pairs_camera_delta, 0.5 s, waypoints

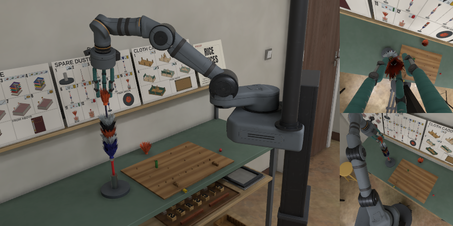R -282 -89 1426, -9 80 60, -14 -61 78, 44. Base. Camera 888, -4 -94 -35

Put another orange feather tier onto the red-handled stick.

position x=+0 y=+12 z=+4 rotation rx=+0.2 ry=+0.6 rz=-1.7 grip=-5 | base forward=+0 left=+0 turn_left=+0.0
